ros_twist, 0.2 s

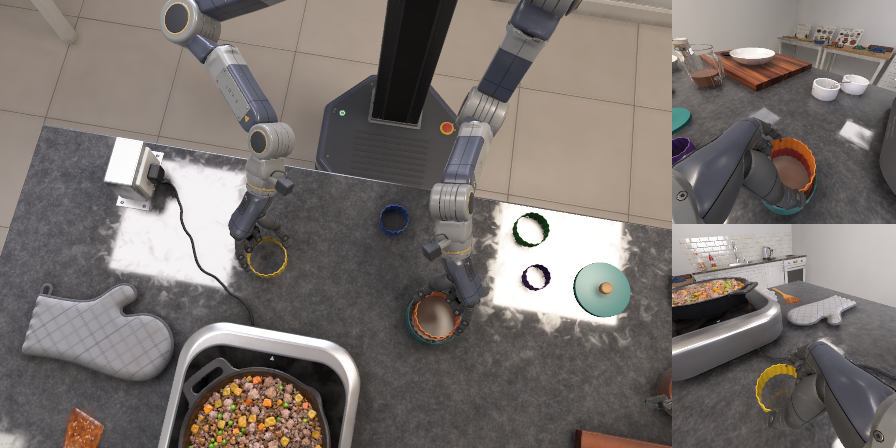R 594 -244 64, 49 42 -76, 65 -76 0, 51, tips 14 3 124, 15 92 126, 7 45 63, -10 42 56, -22 41 51. L 659 112 72, 53 -33 -78, -53 -85 0, 58, tips 15 3 124, 15 -95 125, 6 -45 62, -10 -43 56, -22 -42 51. Base. Camera 818 -71 1243, -25 -4 -97, -16 99 0

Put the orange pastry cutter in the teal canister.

right_twist: {linear: {x: 0.000, y: 0.000, z: 0.000}, angular: {x: 0.00, y: 0.00, z: 0.00}}
right_gripper: {position: 0.036}
right_thumb: {thumb_x: 0.008, thumb_y: 0.001, thumb_z: -0.001}
right_index: {index_x: 0.000, index_y: 0.000, index_z: 0.000}
right_middle: {middle_x: 0.000, middle_y: 0.000, middle_z: 0.000}
right_ring: {ring_x: 0.000, ring_y: 0.000, ring_z: 0.000}
right_little: {little_x: 0.000, little_y: 0.000, little_z: 0.000}
left_twist: {linear: {x: 0.000, y: -0.002, z: -0.025}, angular: {x: 0.00, y: 0.00, z: 0.00}}
left_gripper: {position: 0.042}
left_thumb: {thumb_x: 0.000, thumb_y: 0.000, thumb_z: 0.000}
left_index: {index_x: 0.000, index_y: 0.000, index_z: 0.000}
left_middle: {middle_x: 0.000, middle_y: 0.000, middle_z: 0.000}
left_ring: {ring_x: 0.000, ring_y: 0.000, ring_z: 0.000}
left_little: {little_x: 0.000, little_y: 0.000, little_z: 0.000}
cmd_vel: {linear: {x: 0.000, y: 0.000}, angular: {z: 0.00}}
